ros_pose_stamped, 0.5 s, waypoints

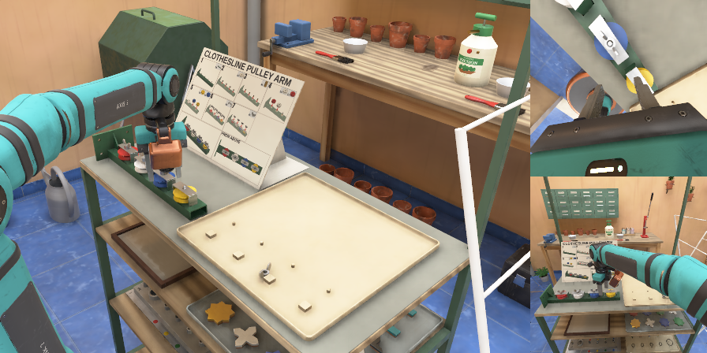R 418 270 90, 0 0 -100, 94 -35 0, 53. Camera -21 -685 667, 53 69 -49, 80 -61 2
pose: {position: {x: 0.4177, y: 0.2698, z: 0.0902}, orientation: {x: 0.821, y: 0.570, z: 0.002, w: 0.000}}
gripper: {position: 0.0531}

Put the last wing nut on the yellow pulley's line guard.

pose: {position: {x: 0.4296, y: 0.0764, z: 0.0793}, orientation: {x: 0.704, y: 0.710, z: 0.000, w: -0.001}}
